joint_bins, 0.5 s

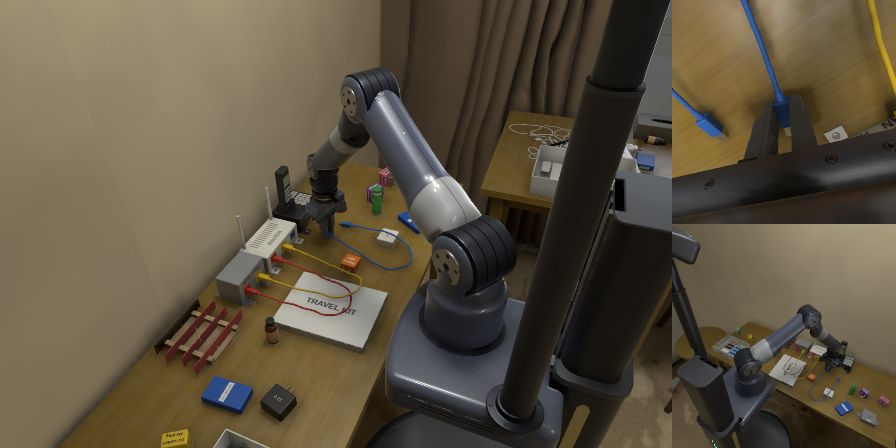R joints 35 65 70 0 45 -18, 500 -306 40, 0 0 -100, 29 96 0, 14. Torso joints 565. Base. Camera -10 667 894, 35 -72 -60, -91 -41 -4

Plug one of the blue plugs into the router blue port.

116 100 122 128 161 109 0 128 128 128 128
